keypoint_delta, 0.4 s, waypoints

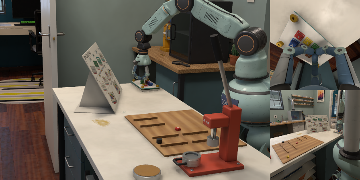R 55 547 2236, 0 100 0, -50 0 86, 6, tips 0 -11 132, 9 6 133, -10 5 132. Base. Camera 590, 1 26 96, 100 -2 0

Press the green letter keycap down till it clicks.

R500502500497500505503500495t500500500i500500500m501500500 B500500500
